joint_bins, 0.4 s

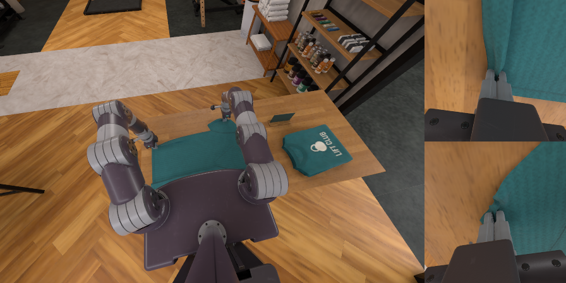R joints 5 95 -16 59 0 41 86, 590 -232 15, 1 0 -100, -100 2 -1, 5. L joints 12 63 22 77 -1 18 -102, 473 273 15, 0 0 -100, -100 2 0, 5. Torso joints 833. Base. Camera 5 -13 869, 44 -10 -89, -21 -98 0

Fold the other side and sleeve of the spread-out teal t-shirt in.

128 101 132 165 127 106 129 18 128 125 129 131 130 128 127 18 128 128 128 128
